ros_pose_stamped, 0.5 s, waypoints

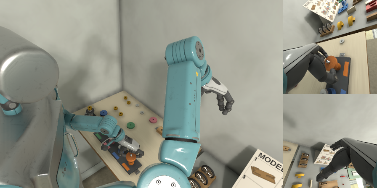R 552 -30 1295, 0 0 -100, 100 0 0, 96, tips 15 -12 123, 21 106 124, 4 106 125. L 366 172 852, 0 0 -100, -96 29 0, 28, tips 16 -18 107, 16 -76 108, 6 -45 63. Base. Camera 261 -415 1670, 19 79 -59, 98 -22 3
right_pose: {position: {x: 0.5525, y: -0.0297, z: 1.2950}, orientation: {x: -0.707, y: -0.707, z: 0.001, w: 0.001}}
right_gripper: {position: 0.0960}
right_thumb: {thumb_x: 0.0150, thumb_y: -0.0120, thumb_z: 0.1231}
right_index: {index_x: 0.0212, index_y: 0.1056, index_z: 0.1243}
right_middle: {middle_x: 0.0040, middle_y: 0.1063, middle_z: 0.1253}
left_pose: {position: {x: 0.3658, y: 0.1721, z: 0.8518}, orientation: {x: 0.595, y: -0.803, z: 0.000, w: 0.000}}
left_gripper: {position: 0.0278}
left_thumb: {thumb_x: 0.0158, thumb_y: -0.0178, thumb_z: 0.1070}
left_index: {index_x: 0.0161, index_y: -0.0761, index_z: 0.1078}
left_middle: {middle_x: 0.0064, middle_y: -0.0450, middle_z: 0.0628}
base: {forward: 0.0000, left: 0.0000, turn_left: 0.000}

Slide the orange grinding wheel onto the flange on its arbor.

right_pose: {position: {x: 0.5525, y: -0.0297, z: 1.2950}, orientation: {x: -0.707, y: -0.707, z: 0.000, w: 0.000}}
left_pose: {position: {x: 0.3658, y: 0.1721, z: 0.8589}, orientation: {x: 0.596, y: -0.803, z: 0.000, w: 0.000}}
left_gripper: {position: 0.0311}
left_thumb: {thumb_x: 0.0153, thumb_y: -0.0149, thumb_z: 0.1081}
left_index: {index_x: 0.0159, index_y: -0.0786, index_z: 0.1085}
left_middle: {middle_x: 0.0064, middle_y: -0.0451, middle_z: 0.0627}
base: {forward: 0.0001, left: 0.0000, turn_left: 0.000}
